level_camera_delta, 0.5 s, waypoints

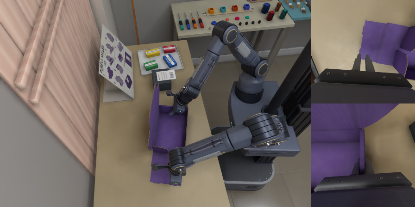R 30 1106 706, -45 89 2, 7 1 100, 13. L 27 1056 314, -6 100 -2, 5 2 100, 13. Base. Camera 1928, -4 82 57, 100 5 0

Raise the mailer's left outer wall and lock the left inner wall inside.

R499509501501500501498 L493549467499500499500 B500500500
